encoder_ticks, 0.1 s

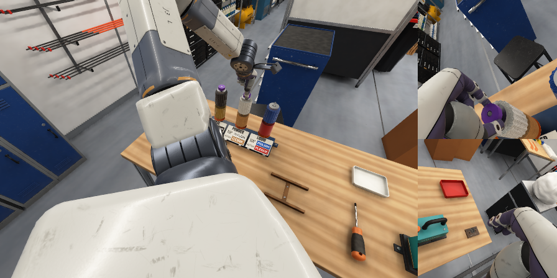R joints 99 32 -66 92 -113 98 -127, 610 -134 455, 0 0 -100, 100 0 0, 96, tips 15 -12 123, 21 106 124, 4 106 125, -13 107 122, -28 104 102. L joints 17 127 -54 114 -114 32 -95, 342 640 235, 0 0 -100, -59 -81 0, 11, tips 21 -29 124, 15 -66 125, 7 -45 62, -10 -43 56, -22 -42 51. Torso joints 821. Base. Head 79 49. Camera 65 76 649, 13 64 -76, 98 -20 0
3176,2416,1294,3090,759,3162,600,96,15,-12,123,21,106,124,4,106,125,-13,107,122,-28,104,102,2240,3497,1430,3345,745,2417,967,11,21,-29,124,15,-66,125,7,-45,62,-10,-43,56,-22,-42,51,821,0,0,2048,2944,2610

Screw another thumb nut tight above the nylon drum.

3176,2416,1294,3090,759,3162,600,96,15,-12,123,21,106,124,4,106,125,-13,107,122,-28,104,102,2239,3501,1422,3340,754,2384,930,0,14,-67,105,23,-26,103,7,-45,63,-10,-44,55,-21,-41,51,821,0,0,2048,2942,2610
